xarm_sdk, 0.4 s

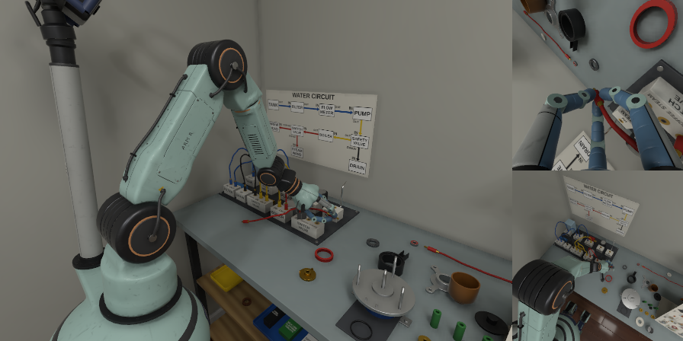R 522 -106 117, 55 -52 -66, 23 85 -47, 7, tips 0 -12 146, 11 5 146, -10 6 146. Base. Camera -151 -511 590, 62 69 -38, 73 -68 -5
arm.set_servo_cartesian([522.2, -106.2, 116.7, -144.3, 36.0, -172.4])
arm.set_gripper_position(45)
arm.move_thumb(0.0, -11.5, 145.9)
arm.move_index(10.6, 5.4, 145.9)
arm.move_middle(-10.0, 6.1, 146.3)
base.move(0.0, 0.0, 0.0)

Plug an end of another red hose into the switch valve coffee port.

arm.set_servo_cartesian([511.0, -109.6, 136.5, -143.8, 21.5, -177.8])
arm.set_gripper_position(0)
arm.move_thumb(0.0, 3.5, 136.9)
arm.move_index(-10.5, -4.5, 131.9)
arm.move_middle(10.9, -6.9, 131.3)
base.move(0.0, 0.1, 0.0)
